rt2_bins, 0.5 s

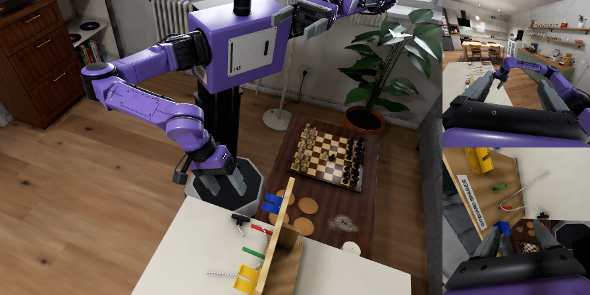R 556 -346 1101, 39 31 -87, -68 -54 -50, 70. L 369 -60 1376, 19 -98 -7, -98 -19 -4, 94. Camera 920 -577 1716, -59 34 -73, 49 87 1

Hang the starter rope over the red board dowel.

1 128 128 128 128 128 128 66 128 128 128 128 128 128 0
